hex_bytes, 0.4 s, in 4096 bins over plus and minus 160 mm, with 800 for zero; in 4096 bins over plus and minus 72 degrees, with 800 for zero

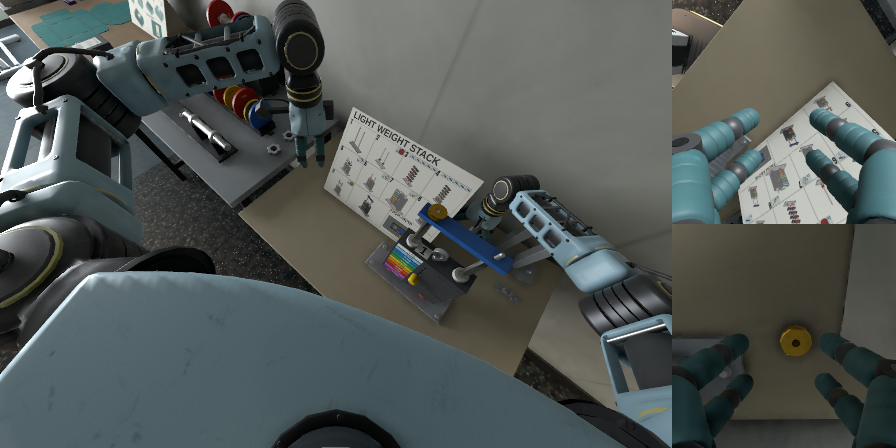R 418 656 305, 0 100 0, -74 0 67, 51, tips 18 -34 131, 19 34 131, -19 33 131, -19 -34 131. L -54 386 371, -1 100 0, -7 0 100, 37, tips 19 27 131, 19 -26 131, -19 -27 131, -19 26 131. Base. Camera 714, 0 90 44, 100 0 0

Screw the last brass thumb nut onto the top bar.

80E8018F08017EF801894800800800800800800800800800800800800800800800800800800AC5800800800800800800800800800800800800800800800
